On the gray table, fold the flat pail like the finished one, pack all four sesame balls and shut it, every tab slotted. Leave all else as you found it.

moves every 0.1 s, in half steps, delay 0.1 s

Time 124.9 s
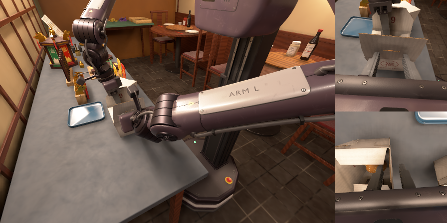C538 R450598383521598498451512586027e451489445 L469588357457547577587500549046e563513287

L486496530
L484494534
L482492534
L484490534
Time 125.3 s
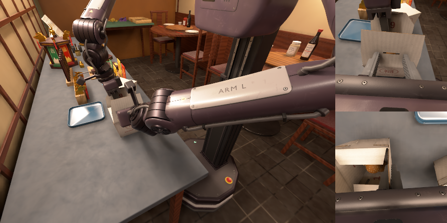C538 R450598383521598498451512586001e451489445 L465587363457547577587500549046e559515289

L488500526
L494516516
L502528504
L506528494
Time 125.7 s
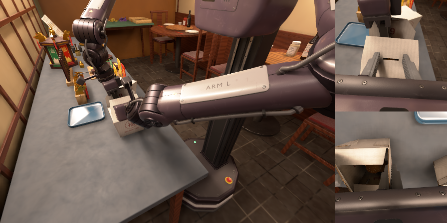C538 R450598384521598498451512586001e451489445 L462588369457547577587500549046e556517291

L506522492
L504516496
L504510500
hold
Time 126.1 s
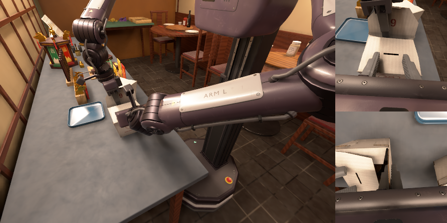C538 R450598383521598498451512586001e451489445 L463593367457546577587500549046e555519292

hold
hold
R502498502500500500529
hold
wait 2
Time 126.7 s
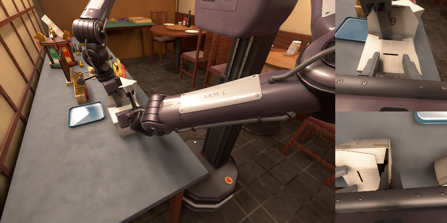C538 R450598383521598498451512586001e451489446 L463593367457547577587500549046e555519292

hold
hold
hold
hold
R508484502500502508500
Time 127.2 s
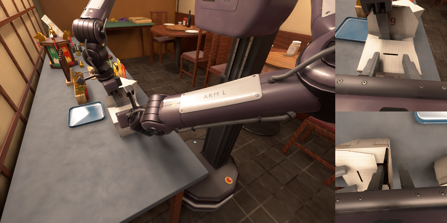C538 R450598384521598498451512586030e451489446 L463593368457547577587500549046e555519292

R516458504502502524500
R522438504504500530500
R520430502504500526500
R518444492502502516500
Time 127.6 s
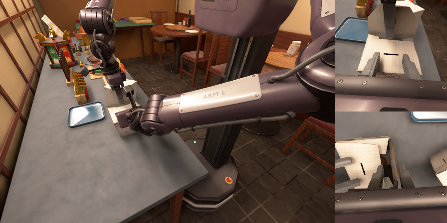C538 R452590384507600499450504587030e450483449 L463593368457547577587500549046e555519292

R522468474
R526492460
R526512456502500500500
R524524460
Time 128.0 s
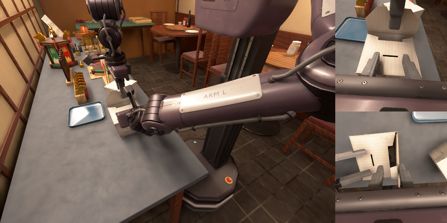C538 R457583379500600500451500587030e450480445 L463593368457547577587500549046e555519293

R520530468
R514532478 L502500502
R510528488
R506522494
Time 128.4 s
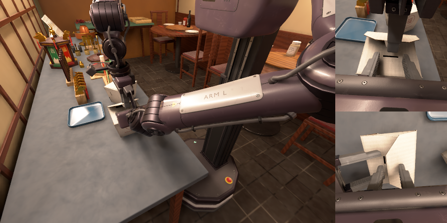C538 R461589372500600501451499587030e452485436 L463593367457546577587500549046e555519292

R504518496
R504514498
R502512500
R502512502
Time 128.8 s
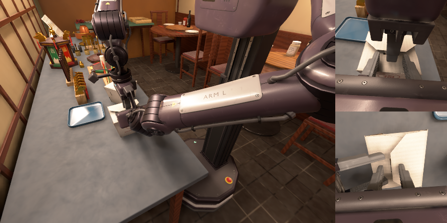C538 R462593370500600501451499587030e453487433 L463593367457547577587500549046e555519293

R502512502
R502510502
hold
hold
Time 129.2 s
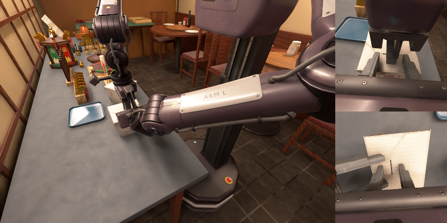C538 R462595370500600501451499587030e453488433 L463593367457547577587500549046e555519293

hold
R502486502 L504484494
R500466504498500500540 L508468486500500500534
R496444510498500500540 L516458476
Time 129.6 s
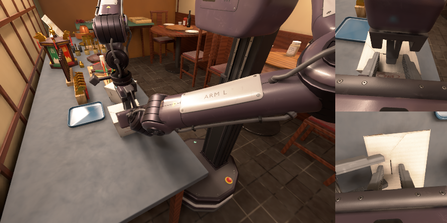C538 R462594370500600501451499587030e453488433 L463592367457547577587500549046e556518292

R494432520500500500540 L524454468
R490424526500500500540e494452532 L528450458e516484484
R486422530500500500532 L530450452e538464474
R484420530 L530450450
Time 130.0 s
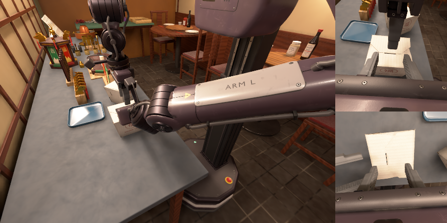C538 R460581374500600500451499587063e451480440 L468583359457547577587500549057e563512287

R486428528e504440528 L526452454
R492454518e506448510 L516468474
Re502484502
hold
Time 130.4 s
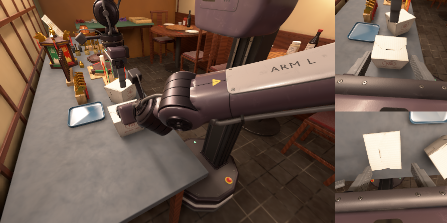C538 R457566379499600500451499587080e451468447 L473573350457547577587500549080e571505282

hold
hold
hold
hold
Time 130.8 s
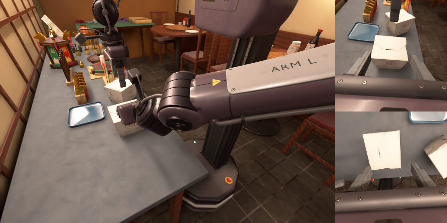C538 R457566379500600500451499587080e451468447 L473573350457547577587500549080e571505282

R502498502
hold
hold
hold
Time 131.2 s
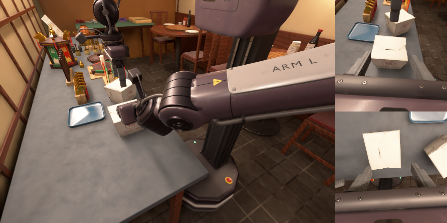C538 R457566379500600501451499587080e451468447 L473573350457547577587500549080e571505282

hold
L502498502
hold
hold
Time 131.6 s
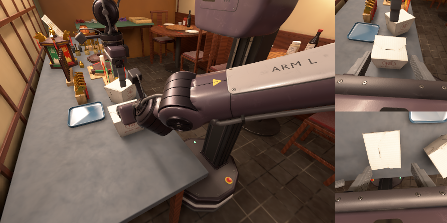C538 R457566379500600501451499587080e451468447 L473573350457547577587500549080e571505282

hold
hold
hold
hold
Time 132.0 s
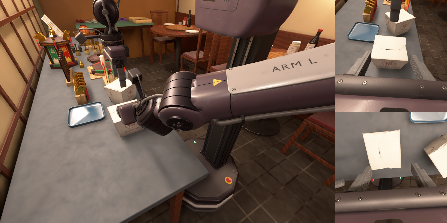C538 R457566379500600501451499587080e451468447 L473573350457547577587500549080e571505282

done
